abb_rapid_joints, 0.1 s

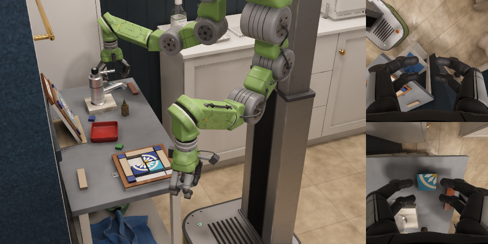R joints 47 -1 53 48 137 125 -92, 390 -534 41, -1 1 -100, -100 -1 1, 49, tips 18 -33 131, 18 32 130, -18 32 131, -18 -32 130. L joints 30 -24 70 72 105 165 -54, 397 378 139, 0 -1 -100, 63 78 -1, 30, tips 18 23 130, 18 -23 130, -18 -23 131, -18 23 130. Torso joints 737. Base. Camera 771 1377 1049, -29 -79 -54, -94 35 -1
T_ROB_R: MoveAbsJ [47.4,-1.0,52.5,47.9,136.6,124.5,-91.6], vmax, fine, tool0;
T_ROB_R: g_MoveTo 48.7;
T_ROB_R: Set_thumb [18.4,-32.6,130.7];
T_ROB_R: Set_index [18.4,32.1,130.4];
T_ROB_R: Set_middle [-18.4,32.1,130.7];
T_ROB_R: Set_ring [-18.4,-32.0,130.3];
T_ROB_L: MoveAbsJ [30.2,-23.8,70.1,71.8,105.3,164.8,-54.3], vmax, fine, tool0;
T_ROB_L: g_MoveTo 29.7;
T_ROB_L: Set_thumb [18.4,22.7,130.5];
T_ROB_L: Set_index [18.4,-23.0,130.4];
T_ROB_L: Set_middle [-18.4,-23.1,130.6];
T_ROB_L: Set_ring [-18.4,22.7,130.4];
Set_torso [737.3];
Set_base [0.0,0.0,0.0];

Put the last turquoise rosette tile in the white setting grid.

T_ROB_R: MoveAbsJ [47.3,-1.2,51.9,48.6,137.3,123.2,-90.7], vmax, fine, tool0;
T_ROB_R: g_MoveTo 48.5;
T_ROB_R: Set_index [18.4,31.9,130.3];
T_ROB_R: Set_middle [-18.4,31.8,130.3];
T_ROB_R: Set_ring [-18.4,-32.6,130.3];
T_ROB_L: MoveAbsJ [30.2,-23.8,70.1,71.7,105.2,164.8,-54.2], vmax, fine, tool0;
T_ROB_L: g_MoveTo 29.4;
T_ROB_L: Set_index [18.4,-23.2,130.8];
T_ROB_L: Set_middle [-18.4,-22.6,130.6];
T_ROB_L: Set_ring [-18.4,22.2,130.6];
Set_base [0.1,0.1,0.0];
